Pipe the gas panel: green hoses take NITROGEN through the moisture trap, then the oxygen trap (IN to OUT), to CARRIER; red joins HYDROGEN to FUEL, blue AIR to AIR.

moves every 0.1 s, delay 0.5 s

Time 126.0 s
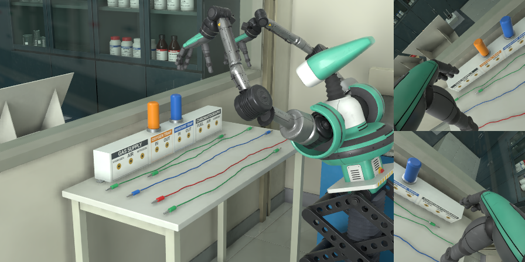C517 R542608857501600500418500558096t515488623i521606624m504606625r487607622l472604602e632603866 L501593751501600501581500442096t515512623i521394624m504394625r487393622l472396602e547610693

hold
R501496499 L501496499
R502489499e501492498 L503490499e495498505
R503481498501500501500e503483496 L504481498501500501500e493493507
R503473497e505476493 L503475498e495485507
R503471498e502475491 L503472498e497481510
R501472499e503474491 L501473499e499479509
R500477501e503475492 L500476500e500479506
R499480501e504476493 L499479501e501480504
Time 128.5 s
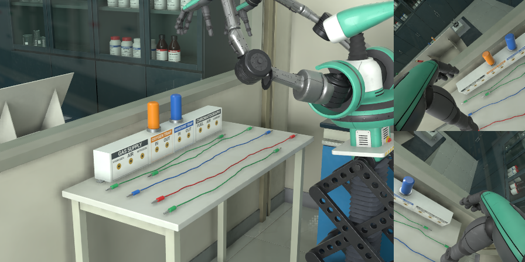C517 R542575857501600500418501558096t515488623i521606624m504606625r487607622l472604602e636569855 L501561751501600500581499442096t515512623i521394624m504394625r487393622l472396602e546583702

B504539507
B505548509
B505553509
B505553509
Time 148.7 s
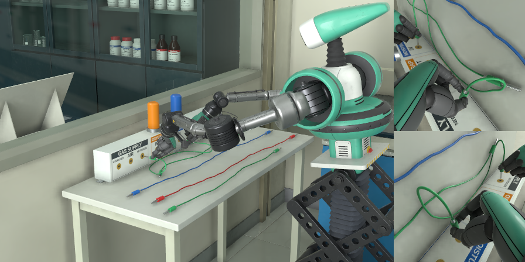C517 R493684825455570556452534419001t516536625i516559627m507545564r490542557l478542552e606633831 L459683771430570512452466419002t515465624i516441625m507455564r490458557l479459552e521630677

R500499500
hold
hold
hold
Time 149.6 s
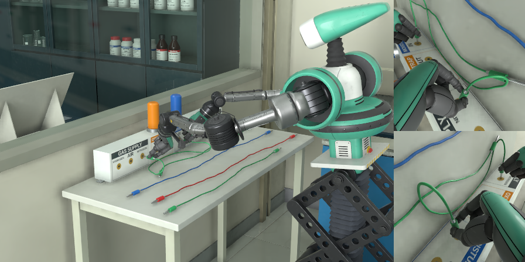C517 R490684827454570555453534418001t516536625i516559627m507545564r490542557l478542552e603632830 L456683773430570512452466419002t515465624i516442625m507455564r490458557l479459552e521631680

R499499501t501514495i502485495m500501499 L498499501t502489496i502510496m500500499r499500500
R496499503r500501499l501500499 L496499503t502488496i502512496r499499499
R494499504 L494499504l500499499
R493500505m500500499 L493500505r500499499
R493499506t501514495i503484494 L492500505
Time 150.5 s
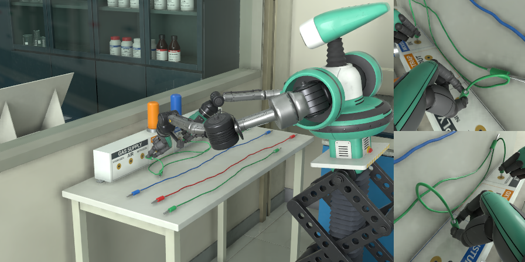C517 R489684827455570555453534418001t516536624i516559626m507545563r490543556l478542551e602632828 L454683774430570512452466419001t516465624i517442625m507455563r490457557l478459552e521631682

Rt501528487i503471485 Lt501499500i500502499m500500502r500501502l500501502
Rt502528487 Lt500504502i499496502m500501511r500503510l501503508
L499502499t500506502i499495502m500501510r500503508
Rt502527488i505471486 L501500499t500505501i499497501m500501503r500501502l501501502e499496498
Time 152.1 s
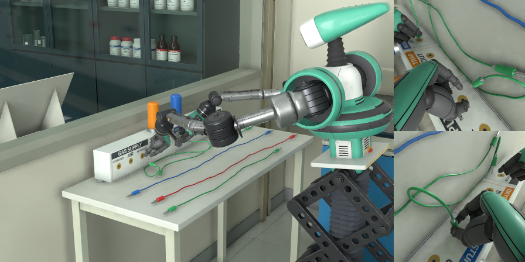C517 R487684829455570555453534418000t516537624i516558626m507545563r490543556l478542551e600631827 L453682775430570512452466419012t515473624i515434625m507457572r490460564l478461558e521630685

L499501501
hold
hold
L500500500
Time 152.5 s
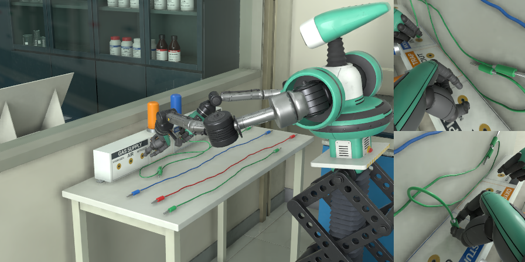C517 R487684829455570555453534418000t516537624i516558626m507545563r490543556l478542551e600631827 L453682775430570512452466419015t515474624i515432625m506457574r490460566l479461559e521630685

L501499500
L503494500499501499500
L505489500498502498500
L506487500
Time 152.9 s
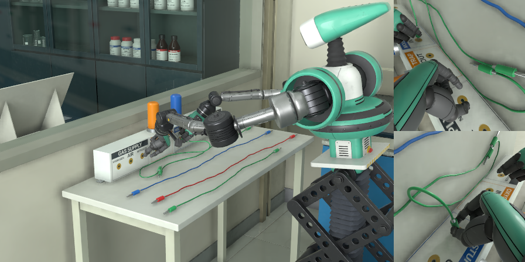C517 R487684829455570555453534418000t516537624i516558626m507545563r490543556l478542551e600631827 L453683776430570512452466419015t515474624i515432625m506457574r490459566l479461560e521630685

L506490500499501498500
L503494500
hold
hold
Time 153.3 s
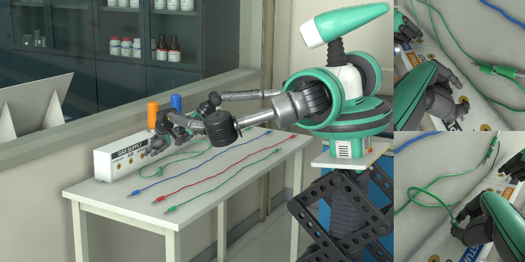C517 R487684829455570555453534418000t516537624i516558626m507545563r490543556l478542551e600631827 L454680776431571513451466420015t515474624i515432625m506457574r490459566l479461560e520629685

R500500500t501525490i504473488
R503500499t500511496i501487496
R509502494499503499500t500499500i499500500
R515504490498506497500i500501500
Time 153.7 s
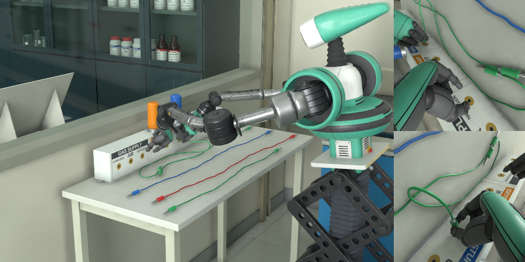C517 R487684829455570555453534418000t516537624i516558626m507545563r490543556l478542551e600631827 L456677776432572513449466421015t515474624i515432625m506457574r490459566l479461560e520628684

R513503491t502499500i501501500
R506501496499502499500t502499500i501502500
R501500500500501500500t501497499i500503499
Rt500497500m500500502r500499502l500499501
Rt499498500i499501499m500497504r500500504l501497503
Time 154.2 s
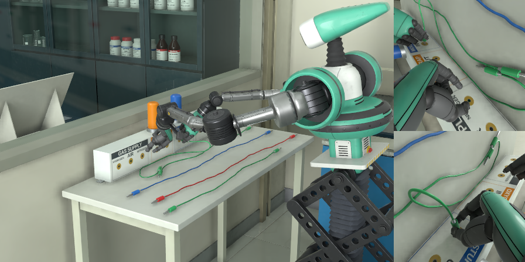C517 R489685828457571556451534419002t515535624i515560627m507545563r490543556l478542551e603632829 L455678776432572512449466421015t515474624i515432625m506457574r490459566l479461560e520628684

Rt498501501i499496500m499499511r500497510l500498508
R501500499t499504500i500495500
R502500499t499505500i500495500l500500505
R501500500t500505500i501494500
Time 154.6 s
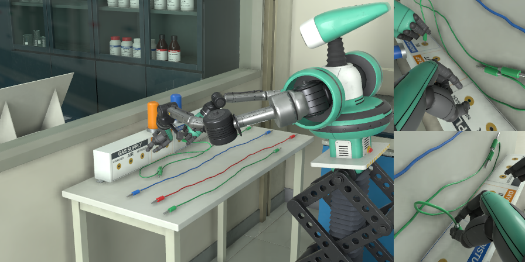C517 R492685826460572557449534421005t517533624i516562626m507545563r490543556l478542551e603632829 L456678776432572513449466421015t515474624i515432625m506457574r490459566l479461560e520628684

R499500501t500504500i501495500
R496500503t500501499i500498499
R493500505t500507497i501493497m500500499r500500499l500500499
R490499507t500513495i502488495m500500497r500500497l501500497
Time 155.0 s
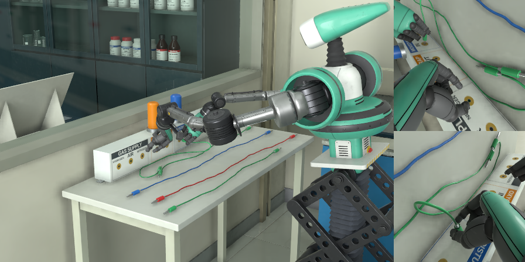C517 R492686826460572557449534421003t515534625i516560626m506543572r490540565l478539558e603633829 L456678776432572513449466421015t515474624i515432625m506457574r490459566l479461560e520628684

R489499508t500516494i502485494
R489499510i502486495m500500497r500500497
R488500511t499515495m500500497r500500497l501500498
R487500512m500500497r500500497l500500498
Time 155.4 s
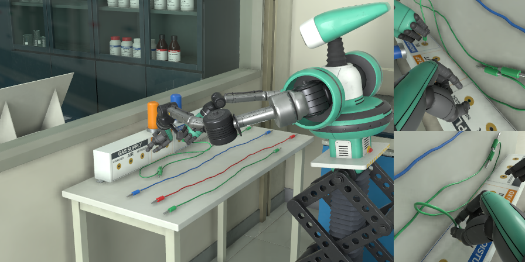C517 R492686826460572557449534421000t516536625i516557626m506544574r490540566l479539559e603632828 L456677776432572513449466421015t515474624i515432625m506457574r490459566l479461560e520628684

R490501509i502486494m500500497r500500497l500500498
R493500508m500500497r500500497l500500498
hold
Rm500500497r500501497l500501498
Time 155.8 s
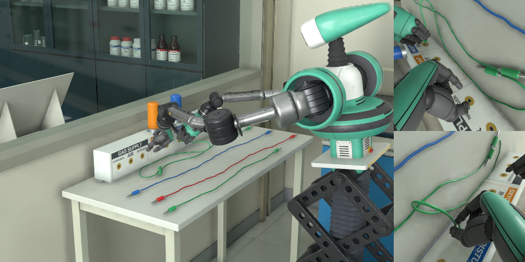C517 R489686827460572556450534421000t518537624i517555625m506544571r490540563l479539557e600632826 L456677775432572513449466421015t515474624i515432625m506457574r490459566l479461560e520628684

hold
R494500508t498512496i501490496r500501499 Lt500498500i499503500
R496500506t499504499i500497499m500500501r500499501l500500501 Li500503499
R499500505t500499500i500501500l500499501 Lt501489498i501512497m500500498r500500498l500500498
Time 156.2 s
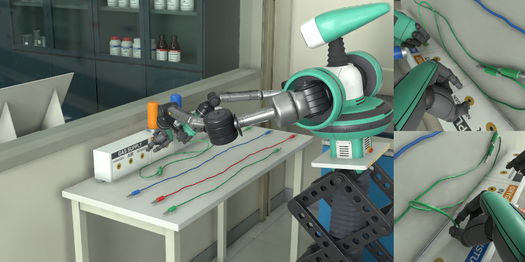C517 R487686828460572556450534421000t519536624i517555625m506544567r491540559l479539554e598631824 L456677775432572513449466421015t515474624i515432625m506457574r490459566l479461560e520628684

R501500503 Lt500497500i500503500m500499500r500501500l501500500
R503500501t500498500i500501500 L500499500500499500500t501493498i501508498m500500499r500500499l500500499
R504498499t499497500i500501499 L505491497500497500500t499503501i499496501m500500501r500500501l500500501
R505494498500501500500t498494500i499505500m500500502r500500501l501500501 L511482494501493501500t500496499i500505499m500500499r500499500l500500499
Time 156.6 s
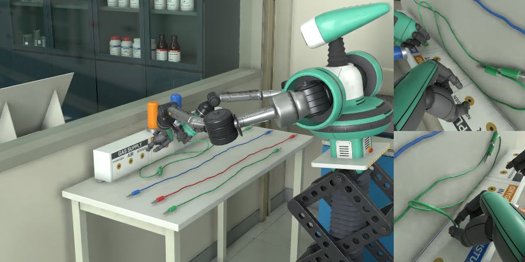C517 R487686828460572556450534421000t520536624i517555625m506544564r491541557l479540552e598631824 L456677775432572513449466421015t515474624i515432626m506457574r490459566l479461560e520628684

R507489496t497492500i499510500m500501503r500500502l500500502 L516474490503486502500t501488496i502512496m500500497r500500497l500500498
R508486495499502501500t496493500i498509500m500501504r499501505l500501504 L518471487504480502500t500503501i500497501m500500501r500500501l500500501
R511483494499503501500t497496500m500500502l500500504e510494513 L514478488505476502500i499492502r500500501
R513481493499504501500m500500502r500500503l500500503 L507489491505473502500t499509503m500500502r500500502
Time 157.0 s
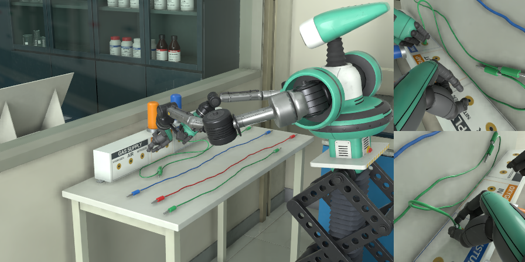C517 R488686828460572557449534421002t520534624i517558625m506544566r491539559l478539553e600632827 L456677776432572512450466420003t516467623i516441624m506457573r490460565l479461559e520627683

R517481496499507502500m500500502r500500502 L503498493505471502500e500502502
R521482500498511503500t499500500m500500502r500500502l500500502 L501499494506471502500
R523486503497513503500m500500502 L501500495506471502500
R523490505497514504500l501500501 L501500494505471502500
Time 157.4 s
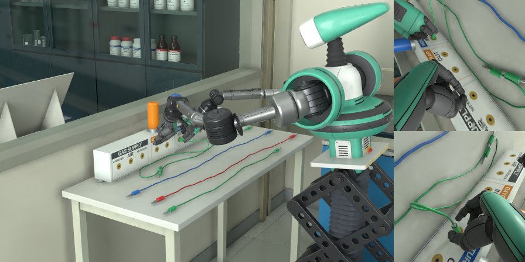C517 R490682827460572557448534422014t517527624i516567625m506545569r490540561l478539555e602631829 L461668772429570502466468412000t516461621i517447622m506457572r490460564l478461558e520625676

R522494507497514504500m500500502r500500501 L500500494505471503500
R521495508497514504500 L499500494505471503500
R521496509498514503500m500499501 L499501493505471503500
R521496508498514503500m500499501 L499501493505470502500e501503522
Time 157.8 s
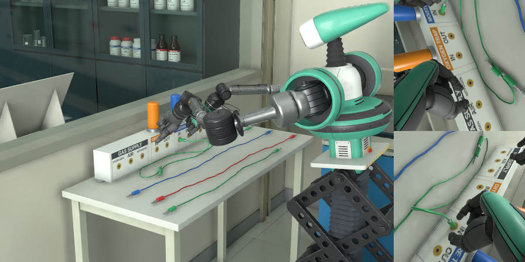C517 R498674826464572560439530427016t516525624i515569625m506545571r490540565l478539558e609629835 L463665767431569479504474403008t515470624i516437625m506456574r490460566l478461560e520625675

R521496508498514504500 L499501493505471502500
R521496509497514504500 L498500493505471503500
R521496509497513503500 L498501492505471503500
R520495508498513503500 L499503491505471502500
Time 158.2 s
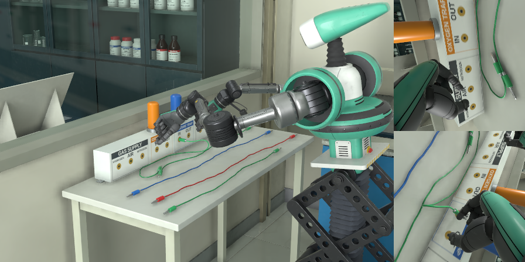C517 R508671829473573563422522441016t515525624i515569625m506545573r490540566l479539559e619631841 L464666763444569454549483414009t515470624i516436625m506456574r490460566l478461560e521629684

R519497507498512503500 L499511491505471502500
R517497507498511503500 L498521491505472503500
R513497505498509502500 L498536492504477502500
R510498504499507502500 L499546493503482502500e511513518
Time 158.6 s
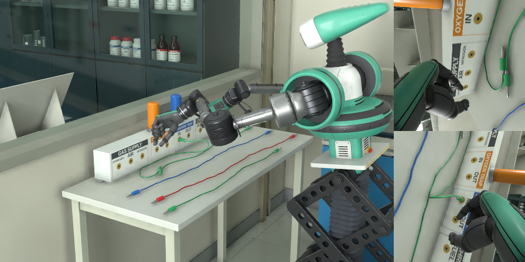C517 R517669833482574564411516457016t515525624i515569625m506544574r490540566l479539559e626632843 L464666759464571440581492441009t515470624i516436625m506456574r490460566l478461560e521631693

R507499503500505501500 L500542495502488501500e509510514
R505499502500503500500 L500527497501493501500
R503499501 L500513498
R502499500500501500500
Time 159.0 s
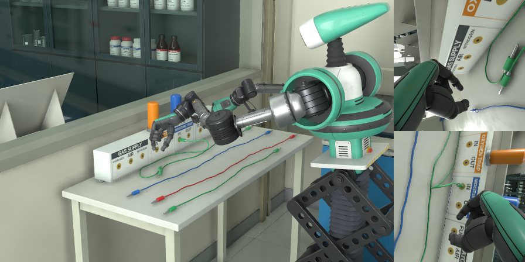C517 R525668836489576564405510472016t515525624i515569625m506544574r490540566l479539559e631633845 L464672755487575435598498478009t515470624i516436625m506456574r490460566l478461560e524634703

L500500500
hold
L501501500
L501506499500499500500
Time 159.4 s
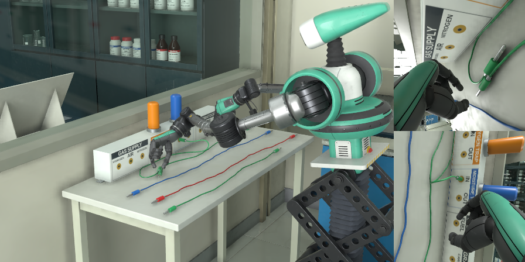C517 R528668838492576564403509478016t515525624i515569625m506544574r490540566l479539559e632633845 L464687754496576435600500494009t515470624i516436625m506456574r490460566l478461560e527638707

R500500500 L500511498500497500500
L500513499
L501512499
L501510499
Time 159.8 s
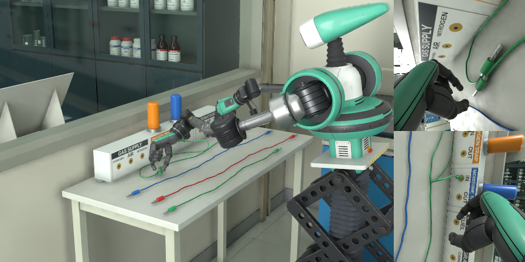C517 R528667838493576564403509478016t515525624i515569625m506544574r490540566l479539559e632633845 L464688753496576436600500494009t515470624i516436625m506456574r490460566l478461560e527638707

L501508500
L500504503
L501502506
L501501510
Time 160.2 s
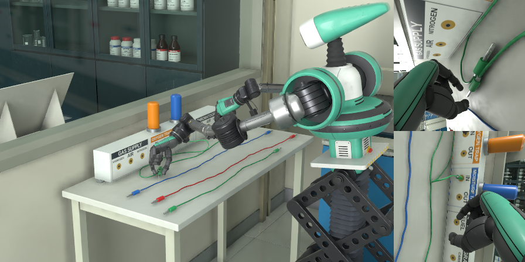C517 R528668838493576564403509478016t515525624i515569625m506544574r490540566l479539559e632633845 L464693753498576435600500496009t515470624i516436625m506456574r490460566l478461560e529639709

L501501514
L501501516t502501500
L501501517
L501501514
